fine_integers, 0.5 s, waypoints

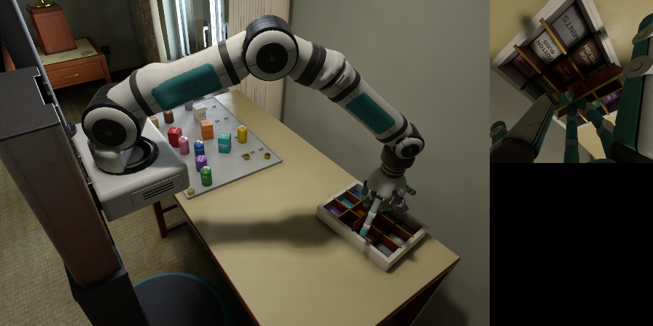R 633 -332 86, 3 4 -100, -8 100 4, 5, tips 0 -5 146, 117 -38 125, 7 11 146, -7 11 146, -118 -38 124. Base. Camera -45 -661 799, 43 64 -64, 83 -55 0
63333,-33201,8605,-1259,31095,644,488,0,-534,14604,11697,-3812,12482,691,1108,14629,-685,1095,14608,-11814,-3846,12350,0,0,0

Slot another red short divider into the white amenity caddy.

63287,-33282,8121,-1260,30986,674,0,0,403,14115,11718,-3812,12472,301,315,14193,-323,547,14259,-11752,-3829,12446,0,6,0
